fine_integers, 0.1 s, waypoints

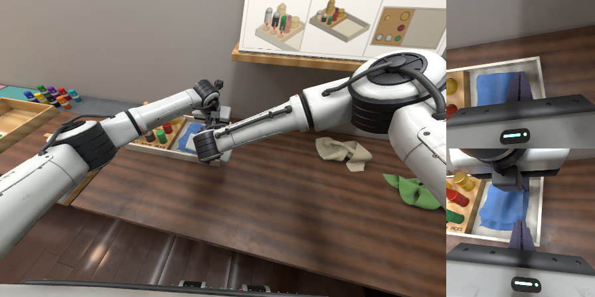R 548 77 831, 61 11 -79, -16 -95 -26, 2. L 677 58 832, 45 -6 -89, -17 -99 -1, 2. Base. Head 3 49. Camera 148 4 1303, 66 3 -75, 5 -100 0
54817,7694,83053,-27769,3554,-9180,190,67705,5763,83181,30185,-2651,7254,216,0,0,0,519,8497

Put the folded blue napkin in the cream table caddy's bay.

54752,7199,82860,-27760,3585,-9098,35,67627,5351,82782,30176,-2652,7224,95,-5,-7,-2,504,8475
